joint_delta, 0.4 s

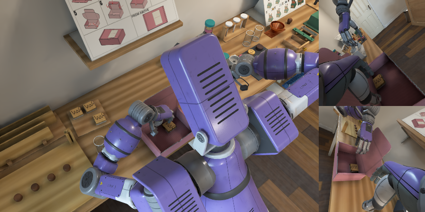R joints 52 113 -43 138 107 -30 -27, 338 -283 178, 10 -4 -99, 64 77 3, 58, tips 15 10 125, 21 83 126, 4 84 125, -12 84 122. L joints 68 26 -54 125 64 -81 -14, 360 -45 125, 11 -2 -99, 0 100 -2, 55, tips 15 -12 124, 21 -81 125, 4 -81 125, -13 -82 121. Torso joints 461. Base. Camera -116 359 1121, 46 -37 -81, -61 -79 2

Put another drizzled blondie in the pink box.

R500500501500499500501501t500501500i500500500m500500500r500500500 L430720617569650544381501t500500500i500500500m500500500r500500500 B500500500
